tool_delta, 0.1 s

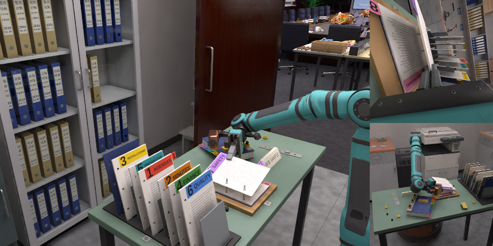R 176 601 1103, -36 27 -89, -17 -96 -22, 4. Base. Camera 695, 0 38 93, 100 0 0

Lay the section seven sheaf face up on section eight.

R499494503503500501496 B500500500
